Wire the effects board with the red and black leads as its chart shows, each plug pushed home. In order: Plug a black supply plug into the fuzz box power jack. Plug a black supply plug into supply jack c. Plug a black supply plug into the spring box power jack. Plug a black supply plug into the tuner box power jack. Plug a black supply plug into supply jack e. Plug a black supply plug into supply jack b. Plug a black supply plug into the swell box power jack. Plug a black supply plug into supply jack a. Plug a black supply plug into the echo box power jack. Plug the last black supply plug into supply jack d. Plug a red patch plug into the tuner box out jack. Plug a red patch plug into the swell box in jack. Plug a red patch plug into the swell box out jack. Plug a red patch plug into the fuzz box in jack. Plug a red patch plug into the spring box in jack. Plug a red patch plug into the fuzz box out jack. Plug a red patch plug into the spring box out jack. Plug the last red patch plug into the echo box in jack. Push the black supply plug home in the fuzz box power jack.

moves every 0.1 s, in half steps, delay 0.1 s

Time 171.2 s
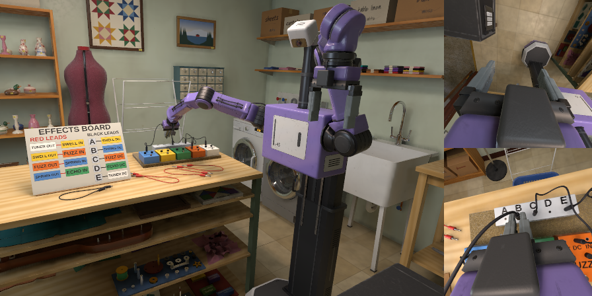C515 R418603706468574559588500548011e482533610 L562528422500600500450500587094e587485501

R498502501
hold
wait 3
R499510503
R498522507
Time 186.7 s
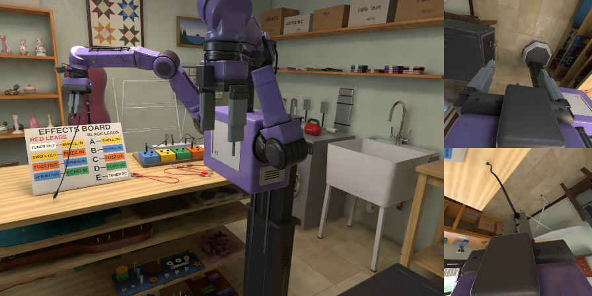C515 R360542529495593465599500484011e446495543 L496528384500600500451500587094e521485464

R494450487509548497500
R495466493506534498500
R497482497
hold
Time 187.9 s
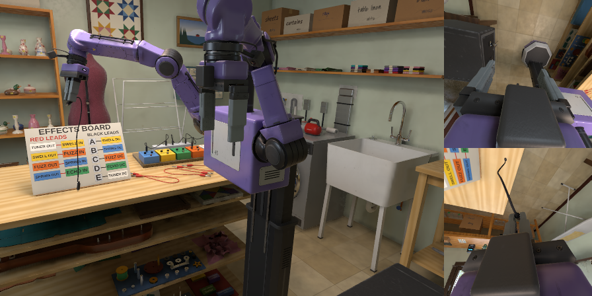C515 R358531526485595474587500451011e449494539 L496528384500600500451500587094e521485464

R510494505500500500500 B465500500
B455500500
B446500500
B440500500
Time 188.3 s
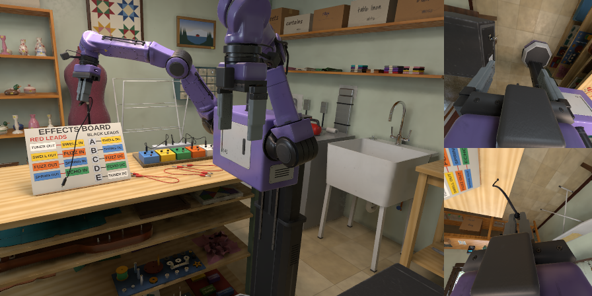C515 R370531532486596474587500451011e461494546 L508528391501600500451500587094e533485470

B435500500
B432500500
B431500500
B432500500
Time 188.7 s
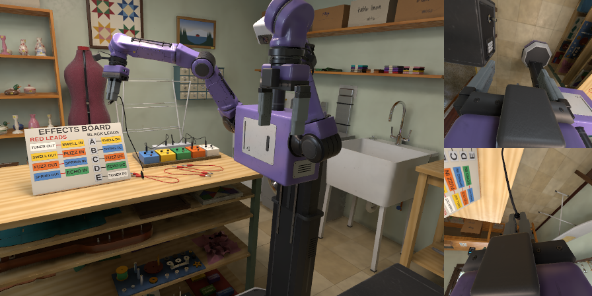C515 R393531546486596474587500451011e484494559 L531528404500600500451500587094e556485484

B434500500
B439500500
B446500500
B454500500
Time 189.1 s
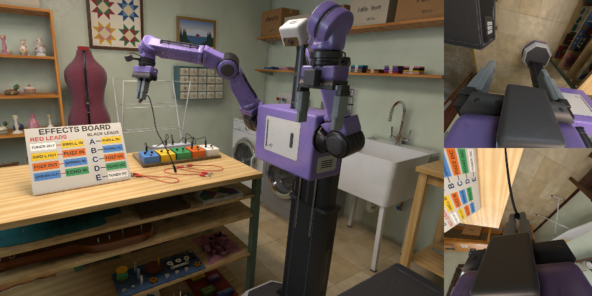C515 R418531560486596474587500451011e508494573 L556527418500600500451500587094e580485497

B464500500
B474500500
B486500500
hold
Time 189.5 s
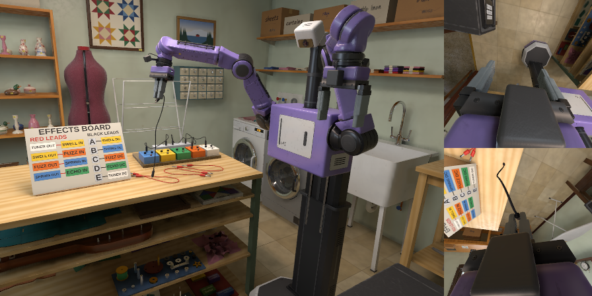C515 R433530568485595474587500451011e522494581 L570527427500600500451500587094e594485505

hold
hold
hold
hold
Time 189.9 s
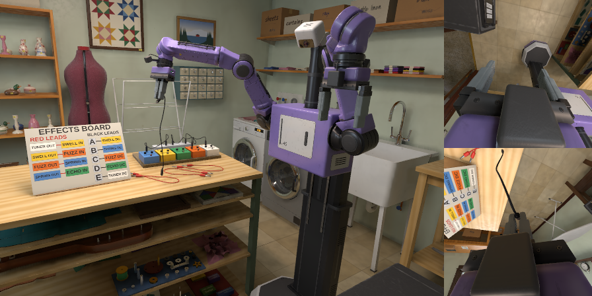C515 R432531568486596474587500451011e523494581 L570528426500600500451500587094e595485506

hold
hold
R497502499
hold
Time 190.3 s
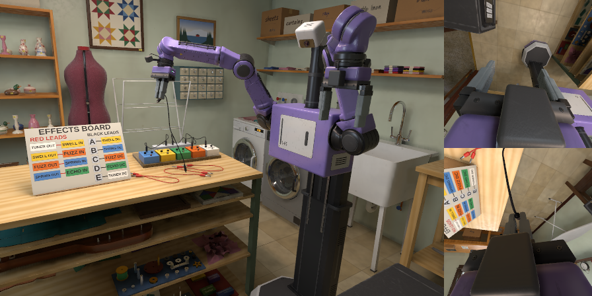C515 R433531568486596474587500451011e523494581 L571528427500600500451500587094e595485506

hold
hold
hold
hold
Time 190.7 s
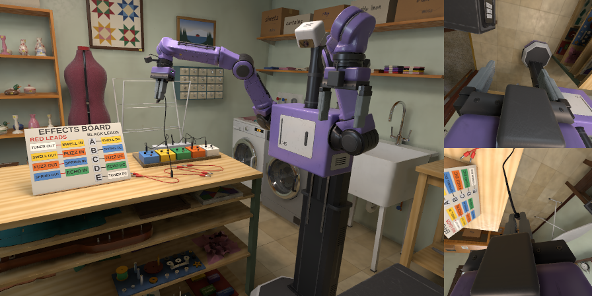C515 R433531568486596474587500451011e523494581 L570528427500600500451500587094e595485506

hold
hold
hold
hold
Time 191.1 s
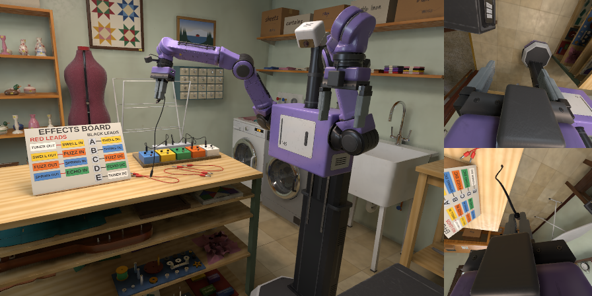C515 R432531568486596474587500451011e523494581 L570528427500600500451500587094e595485506

hold
hold
R506508504
R512518511
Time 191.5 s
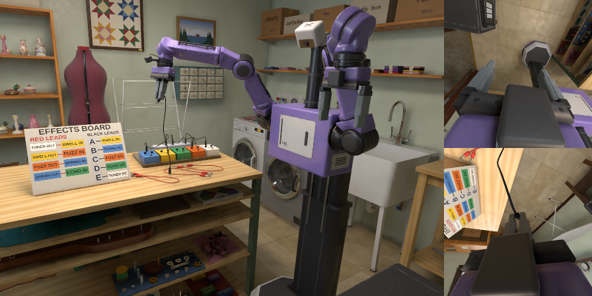C515 R433531568486596474587500451011e523494581 L570528427500600500451500587094e595485506

R524534521
R535548532
R546566541
R551576548
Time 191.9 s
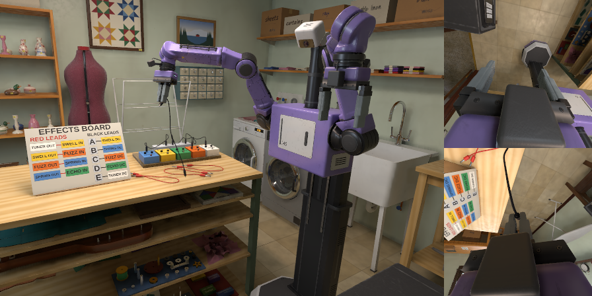C515 R436536571486596474587500451011e527493580 L570528427500600500451500587094e595485506

R551576548e538492476
R547568545e531496479
R537554534
R525536523
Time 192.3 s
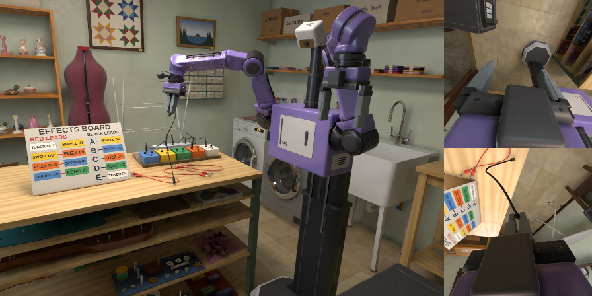C515 R444549579485595474587500451011e534491576 L570528427500600500451500587094e595485506

R513518512
R506508504
hold
hold
